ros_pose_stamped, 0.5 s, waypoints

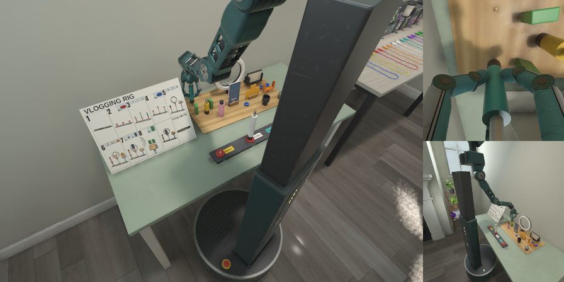R 535 -170 94, 0 0 -100, -71 70 1, 19, tips 0 -16 152, 17 10 152, -15 9 152. Base. Camera -230 463 846, 46 -47 -76, -72 -70 0
pose: {position: {x: 0.5350, y: -0.1697, z: 0.0936}, orientation: {x: 0.386, y: -0.922, z: -0.003, w: 0.001}}
gripper: {position: 0.0187}
thumb: {thumb_x: 0.0000, thumb_y: -0.0160, thumb_z: 0.1515}
index: {index_x: 0.0166, index_y: 0.0096, index_z: 0.1516}
middle: {middle_x: -0.0155, middle_y: 0.0089, middle_z: 0.1516}
base: {forward: 0.0000, left: 0.0000, turn_left: 0.000}

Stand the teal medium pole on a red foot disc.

pose: {position: {x: 0.4911, y: -0.2327, z: 0.1352}, orientation: {x: 0.341, y: -0.935, z: 0.092, w: -0.028}}
gripper: {position: 0.0041}
thumb: {thumb_x: 0.0000, thumb_y: 0.0081, thumb_z: 0.1369}
index: {index_x: -0.0144, index_y: -0.0078, index_z: 0.1294}
middle: {middle_x: 0.0144, middle_y: -0.0080, middle_z: 0.1296}
